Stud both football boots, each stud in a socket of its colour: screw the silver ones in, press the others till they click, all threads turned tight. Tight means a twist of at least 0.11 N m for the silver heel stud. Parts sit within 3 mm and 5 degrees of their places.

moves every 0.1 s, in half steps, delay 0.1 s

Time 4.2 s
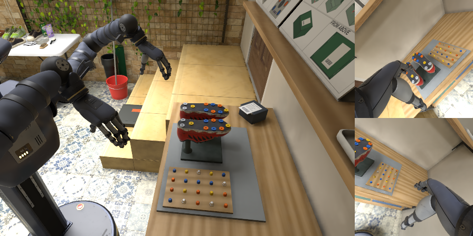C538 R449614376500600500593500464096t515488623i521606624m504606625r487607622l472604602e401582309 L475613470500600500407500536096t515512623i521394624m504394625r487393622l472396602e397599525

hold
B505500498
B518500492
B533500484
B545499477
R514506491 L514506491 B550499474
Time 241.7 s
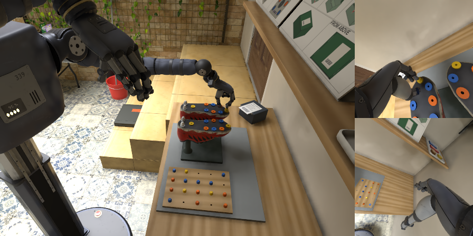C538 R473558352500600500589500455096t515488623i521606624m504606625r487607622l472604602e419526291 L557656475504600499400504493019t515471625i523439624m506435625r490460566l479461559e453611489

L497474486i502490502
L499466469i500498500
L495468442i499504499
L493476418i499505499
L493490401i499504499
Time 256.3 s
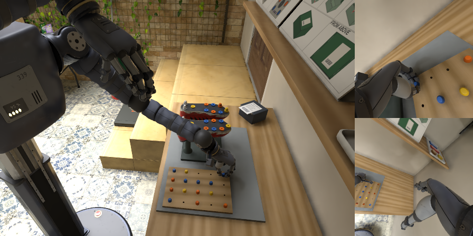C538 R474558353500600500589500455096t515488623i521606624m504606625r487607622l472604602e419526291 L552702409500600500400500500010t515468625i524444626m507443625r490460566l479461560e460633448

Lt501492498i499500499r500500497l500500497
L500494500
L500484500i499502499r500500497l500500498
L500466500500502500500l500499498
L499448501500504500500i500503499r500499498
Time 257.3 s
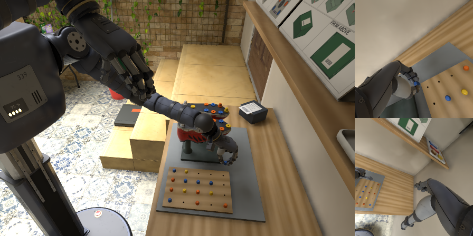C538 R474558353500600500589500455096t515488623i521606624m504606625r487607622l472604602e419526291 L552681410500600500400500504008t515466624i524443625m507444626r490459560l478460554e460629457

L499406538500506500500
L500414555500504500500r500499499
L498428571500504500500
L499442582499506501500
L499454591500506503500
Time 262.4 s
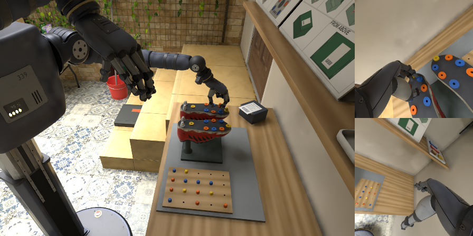C538 R474559353500600500589500455096t515488623i521606624m504606625r487607622l472604602e419526291 L547652470501600499402501517029t515473624i524427627m507433625r490460566l479461559e446604497

L442476439i500507499
L434488430
L432496426
L434504425
L434510425
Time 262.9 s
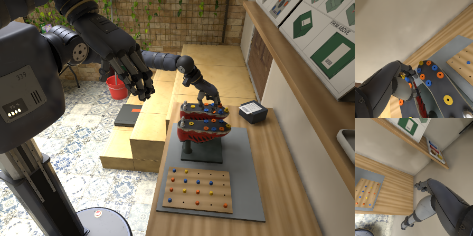C538 R473558352500600500589500455096t515488623i521606624m504606625r487607622l472604602e419526291 L532647454501600500401501516026t515473624i524433626m507433625r490460566l479461559e440605500

L431516425499498501500
L429518423
L431524425e490530485
L437534428500500500500
L441548435
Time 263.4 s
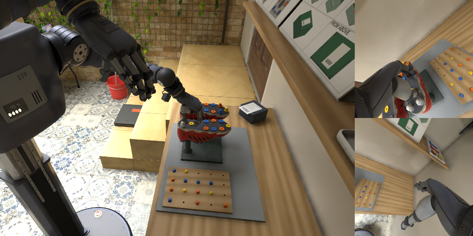C538 R474558353500600500589500455096t515488623i521606624m504606625r487607622l472604602e419526291 L513652433501600500401501515026t515473624i524433626m507433625r490460566l479461559e435613497

L445558439
L455572448
L464584460500498500500
L474594472
L483598480
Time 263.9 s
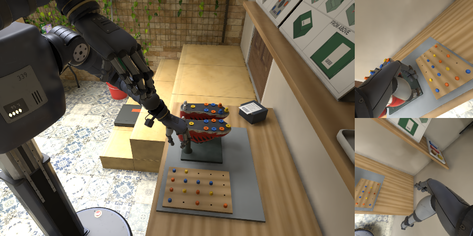C538 R474558353500600500589500455096t515488623i521606624m504606625r487607622l472604602e419526291 L500669418501600500401501514026t515473624i524433626m507433625r490460566l479461559e428627488

L491594489
L494584494e481518479
L497564497e490512485
L499544499
L500522500
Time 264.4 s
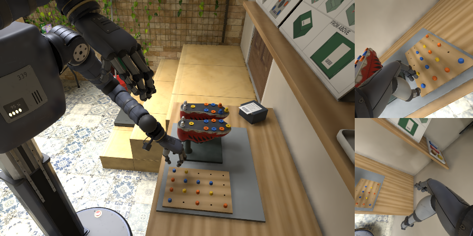C538 R474558353500600500589500455096t515488623i521606624m504606625r487607622l472604602e419526291 L497693415500600500401500514026t515473624i524433626m507433625r490460566l479461559e421634481

hold
hold
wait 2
L500516500
L501530499499498501500t500497500i500502500m500503501
L501532499t501496499i499504499m499501500r500500499
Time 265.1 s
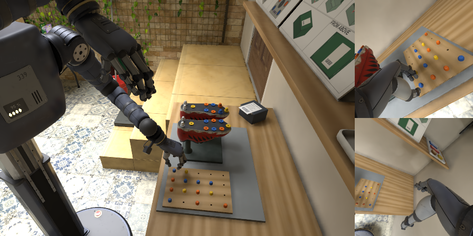C538 R474558353500600500589500455096t515488623i521606624m504606625r487607622l472604602e419526291 L497697415501600500401501514026t515473624i524433626m507433625r490460566l479461559e420635480

L503526500500500500500t500497500i500505500m500502500r500499500
L500516500t500496500i500506500m500505500
L500506500i500505500
Lt500496500i500506500m500505500
Lt500496500i500506500m500505500
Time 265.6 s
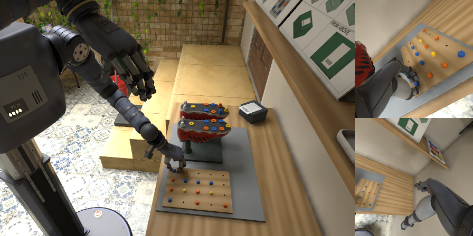C538 R474558353500600500589500455096t515488623i521606624m504606625r487607622l472604602e419526291 L497702415500600499401500514014t515468624i524440626m507438625r490459566l479461559e420636478

Lt500501500i500506500m500505500r500501500
Lt500501500i499501499m500505500
Lm500506500
Lt501496499i499504499m500501499
L497502500t501491498i499506499m499501499r500499498l500500499
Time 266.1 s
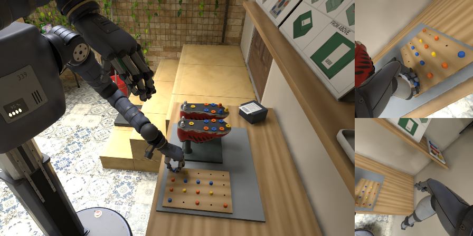C538 R474558353500600500589500455096t515488623i521606624m504606625r487607622l472604602e419526291 L497702415500600499401500514010t515469625i524444625m507445626r490460566l479461559e420636478

Lm499501498r500500497l500500497
Lt500493499r500500497
L500494500501498501500t500493498m500502499r500500497l500500498
L500484500501494501500i499506498r500500497l500499498
L501466501500490500500t501492498m500503499r500500497l501499498
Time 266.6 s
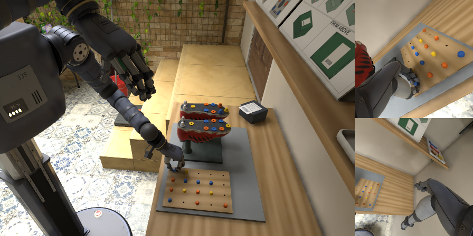C538 R474558353500600500589500455096t515488623i521606624m504606625r487607622l472604602e419526291 L497702415500600500401500513008t514467625i524445626m506445625r491460563l479461556e420636477

L501450501500488500500r500500497l501499498
L501430501500484500500l500499498
L503414506500480500500r499499498e509498503
L507404510500480500500e518496504
L513400515500480500500e524496501
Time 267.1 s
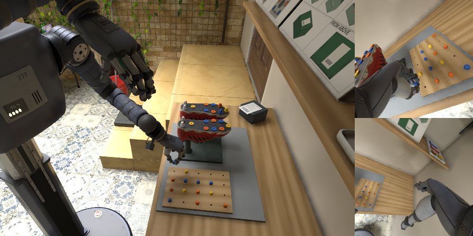C538 R474558353500600500589500455096t515488623i521606624m504606625r487607622l472604602e419526291 L498686416500600499400500499007t514467625i524446626m506445625r490460559l479459553e420636478

L517400525500480500500r500499499l500500499e528494500
L523404534501480501500e535492501
L530414546501480501500e540488505
L539424557500480500500e538484509
L548438569500480500500e534480514
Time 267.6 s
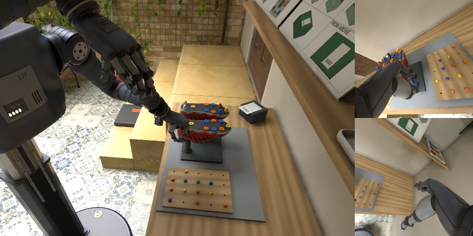C538 R474558353500600500589500455096t515488623i521606624m504606625r487607622l472604602e419526291 L503660424500600499402500480007t514467625i524446626m506445625r490458558l478459552e428634478

L552450578501480501500
L555464584501480501500
L558472584500480500500
L558478584501478499500
L558484587501478499500
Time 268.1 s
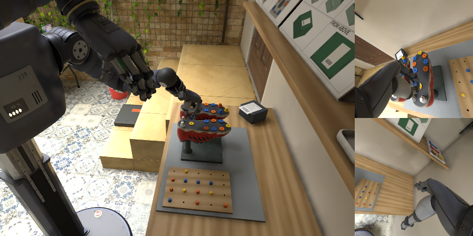C538 R474558353500600500589500455096t515488623i521606624m504606625r487607622l472604602e419526291 L518647445499600499407499462007t514467625i524446626m506445625r490458558l478459552e436629482

L558490587501480499500e524478512
L558494587500480500500e526476511
L559498588501480499500e530478507
L558504587501480499500e530480504
L552510578501480499500
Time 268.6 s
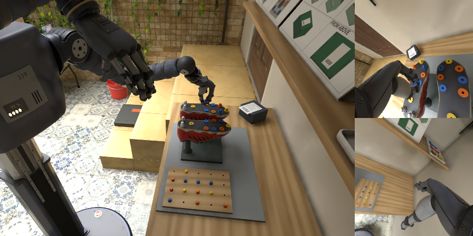C538 R474558353500600500589500455096t515488623i521606624m504606625r487607622l472604602e419526291 L534645469499600499417499445007t514467625i524446626m506445625r490458558l478459552e443623484

L545514566501482499500
L529520545501488499500
L516520524501492499500
L506512508
L501504501500498500500
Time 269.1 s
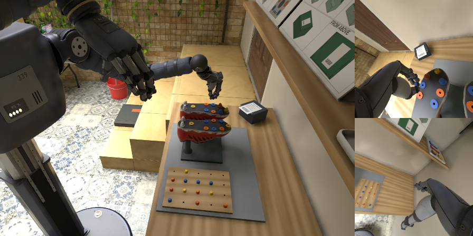C538 R474558353500600500589500455096t515488623i521606624m504606625r487607622l472604602e419526291 L545649484500600499425499433007t514467625i524446626m506445625r490458558l478459552e449620483

hold
hold
hold
L501516496501500499500
L501528493
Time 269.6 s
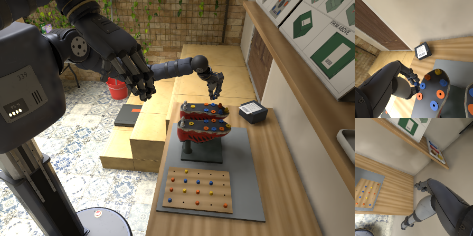C538 R474558353500600500589500455096t515488623i521606624m504606625r487607622l472604602e419526291 L545650484500600499426500433007t514467625i524446626m506445625r490458558l478459552e450620483

L500528494
L500522500
L500518500
L500514500
hold
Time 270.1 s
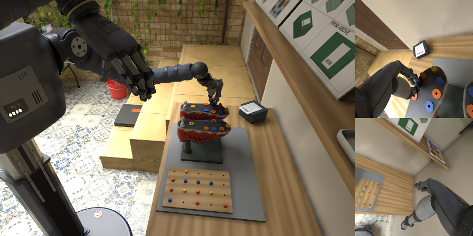C538 R474558353500600500589500455096t515488623i521606624m504606625r487607622l472604602e419526291 L546656483500600500426500433007t514467625i524446626m506445625r490458558l478459552e449623481

L499502499
hold
hold
Lt501496499i499503499m500501500
L500500500t501500500i500499500m500500501
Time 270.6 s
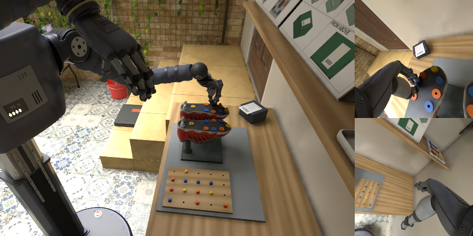C538 R474558353500600500589500455096t515488623i521606624m504606625r487607622l472604602e419526291 L546657483500600500426500433007t514467624i524446626m506445625r490458558l478459552e448623481

L500498500t500502500i500498500m500499500
L500496500t500503500i500498500m500497499
L500488500t500504500i500497500m500496499
L499482499t500505500i500490500m500492500r500500502l500500502
L489480495t501502500i500492499r500502503l500501504
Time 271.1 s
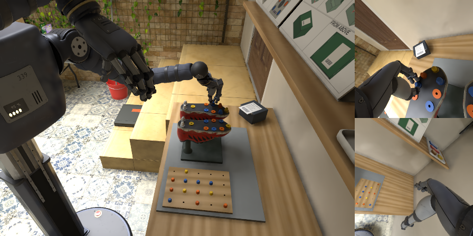C538 R474558353500600500589500455096t515488623i521606624m504606625r487607622l472604602e419526291 L546655483500600500426500433015t514471625i524442626m506441625r490458558l478459552e449623481

L479486493t501500500r500501506
L476496493l501502503
L477504495i499500500r500500504l501501503
L487512496t500499500
L497520497r500500502l500500502
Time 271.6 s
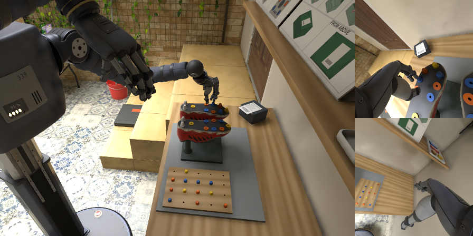C538 R474558353500600500589500455096t515488623i521606624m504606625r487607622l472604602e419526291 L540654482500600500426500433022t515472625i524435625m506435625r490460565l479461558e445623483

L500530500501500501500
L499542499i501499501
L497542497
hold
Li501497502
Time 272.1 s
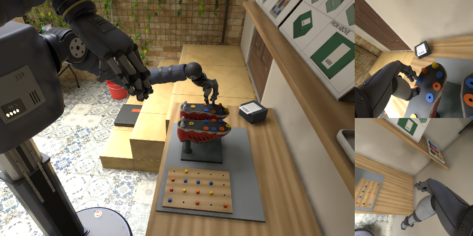C538 R472558352500600500589500455096t515488623i521606624m504606625r487607622l472604602e419526291 L541655482504600502426504433020t515471625i523437624m506435625r490460566l478461559e444624482

hold
L497536497t500502500i501493502m500498500
L496514496i502492503
L496490496i502491503e506488508
L494476489497504506500
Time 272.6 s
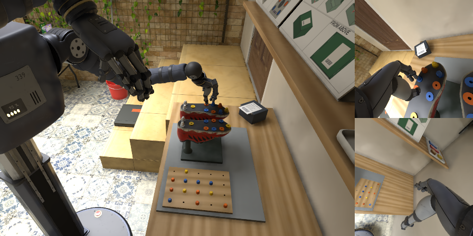C538 R473558352500600500589500455096t515488623i521606624m504606625r487607622l472604602e419526291 L540654482502600501426502433025t515473625i524434626m506433625r490460566l478461559e444624482

L488466475500506503500i500499500
L471468450500508500500i499503499
L458472429500512500500
L452480415499516501500i499502499
L450488410499518501500
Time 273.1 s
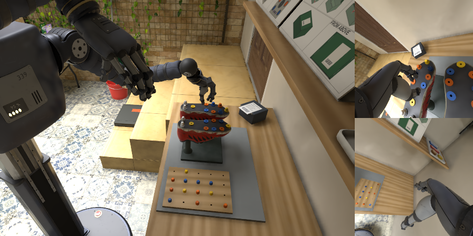C538 R473558352500600500589500455096t515488623i521606624m504606625r487607622l472604602e419526291 L533647469501600501421501439026t514473625i524432626m506433625r490460566l478461559e443624483

L452498409499518501500e486514495
L452502409500518500500
L449506409501520501500
L448510408499520501500
L449518406499520501500
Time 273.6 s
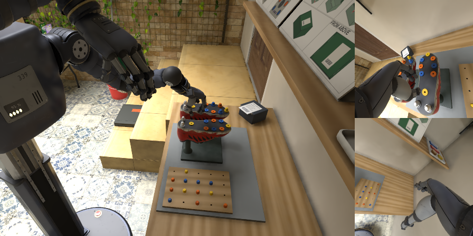C538 R474558353500600500589500455096t515488623i521606624m504606625r487607622l472604602e419526291 L519647445500600501411501454025t514473625i524433626m506433625r490460566l478461559e439629481

L452526409499520501500
L453534413500518500500e488518478
L455542417500518500500
L458554423499520501500
L461564429499520501500
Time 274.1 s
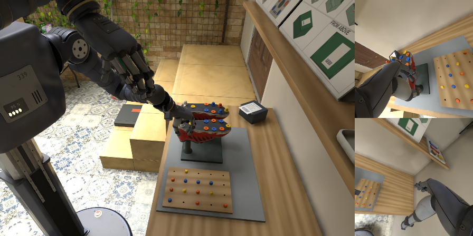C538 R474558353500600500589500455096t515488623i521606624m504606625r487607622l472604602e419526291 L506656421501600501404501471025t514473625i524433626m506433625r490460566l478461559e436634474

L464574437500520500500
L469582445500518500500
L475592457499518501500
L482596466497520500500e477506500
L487592476499520499500e485502505
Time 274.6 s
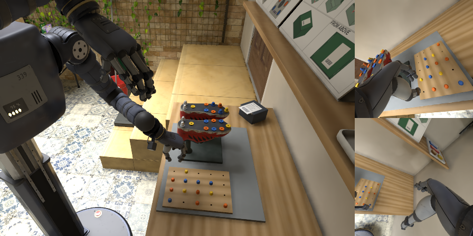C538 R474558353500600500589500455096t515488623i521606624m504606625r487607622l472604602e419526291 L497678406500600501401500488025t515473625i524433626m506433625r490460566l478461559e428640469

L491582486500516500500e489502503
L494562492500512500500e493500502
L497542497499508499500
L500522500
L500508503500502500500
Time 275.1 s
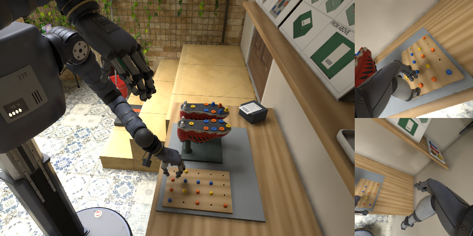C538 R474558353500600500589500455096t515488623i521606624m504606625r487607622l472604602e419526291 L495696403500600500400500501025t515473625i524433626m506433625r490460566l478461559e425640470

L500500500
hold
hold
hold
L503512500
L503524500497500500500t501499500i500501500
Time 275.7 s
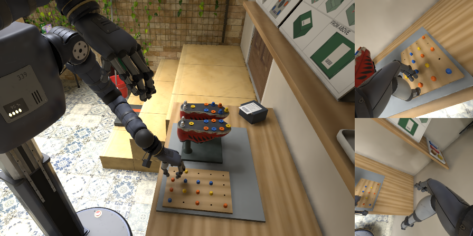C538 R474558353500600500589500455096t515488623i521606624m504606625r487607622l472604602e419526291 L496696403500600500400500501025t515473625i524433626m506433625r490460566l478461559e425640470

L503528500t501495499i500503499m500503499r500500499
L500524500t500496500i500504500m500504500r500500501
L500516500t500496500i500505500m500505500r500500501
L500508500t500497500i500504500m500504500
Lt500496500i500505500m500505500
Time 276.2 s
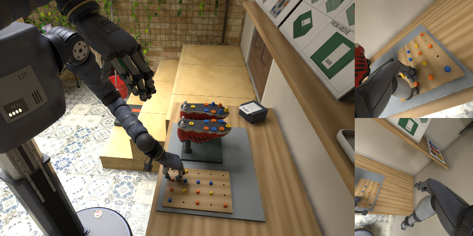C538 R474558353500600500589500455096t515488623i521606624m504606625r487607622l472604602e419526291 L496702403500600499400500501016t515468624i524438625m506438625r490460567l478461559e424641468

Lt500496500i500505500m500505500r500500499
Lt500501500i500505500m500505500
Lt500501500i500505500m500505500
Lt500496499i500501499m500501499
Lt501490498i499501499m500501499r500500498l501500499
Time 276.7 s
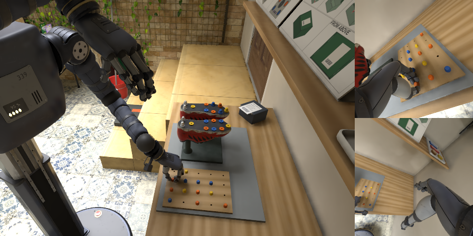C538 R474558353500600500589500455096t515488623i521606624m504606625r487607622l472604602e419526291 L496702402500600499400500501010t515469625i524444626m506444626r490460566l478461559e424641468

Lt501489497r500500497l501500497
Li499503499m500503499r500500497
Lr500500497l501500497
L500492500500496500500t500493498i500504499m500504498r500500497
L500482500500492500500r500500497l500500498
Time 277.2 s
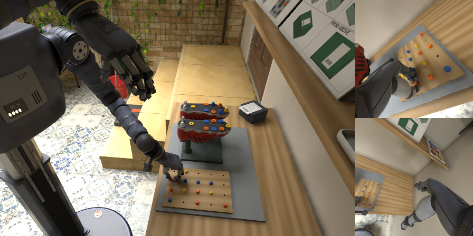C538 R474558353500600500589500455096t515488623i521606624m504606625r487607622l472604602e419526291 L496702403500600499400500501008t515465624i523442625m506443626r490460562l479461556e424641468

L501466501500488500500
L501450504500484500500r500499498l500499498
L506432508500480500500
L510418515501478501500e515500495
L516408524501476501500r499499499l500499499e525498497
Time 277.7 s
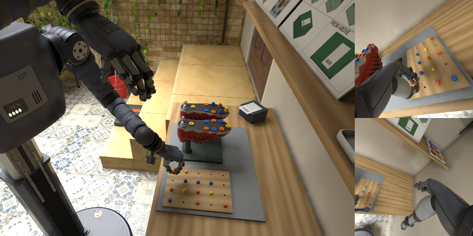C538 R474558353500600500589500455096t515488623i521606624m504606625r487607622l472604602e419526291 L497689404500600499401500486008t515466624i524443625m506443625r490459559l479460553e424642467

L525404535500476500500e528496497
L532408545500476500500e531494497
L538416553501476501500e537490499
L543424562501474501500e540486502
L548434569500474500500e540484508
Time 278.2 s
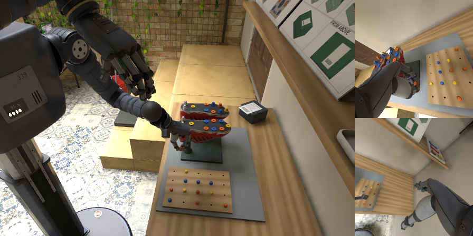C538 R474558353500600500589500455096t515488623i521606624m504606625r487607622l472604602e419526291 L505664415500600499407500464008t515466624i524443625m506443625r490459558l478459552e431640466

L554444574500476500500
L557454580501476501500
L557460582500476500500
L558468584501476499500
L559474585501474499500
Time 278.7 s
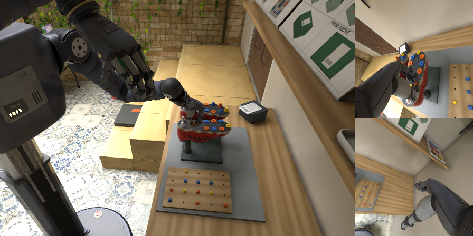C538 R474558353500600500589500455096t515488623i521606624m504606625r487607622l472604602e419526291 L520651437500600499418499443008t515466624i524443625m506443625r490459558l478459552e441636469

L561478587501474499500e536472512
L561484587500476500500
L561490587500476500500
L555498578501478499500
L546504567503480500500
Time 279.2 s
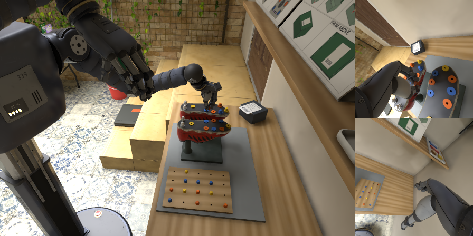C538 R474558353500600500589500455096t515488623i521606624m504606625r487607622l472604602e419526291 L538646460500600499433499425008t515466624i524443625m506443625r490459558l478459552e451629471

L530512546501484499500
L517516525501490499500
L507510510501494499500
L501504501
hold
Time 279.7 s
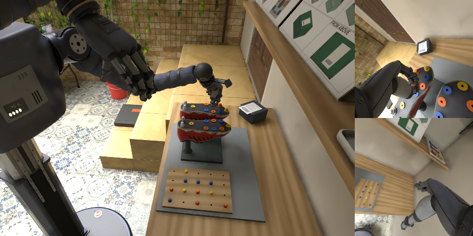C538 R474558353500600500589500455096t515488623i521606624m504606625r487607622l472604602e419526291 L544649469500600499442500419008t515466624i524443625m506443625r490459558l478459552e455626470

hold
hold
L499516496
L497530494
L499530496
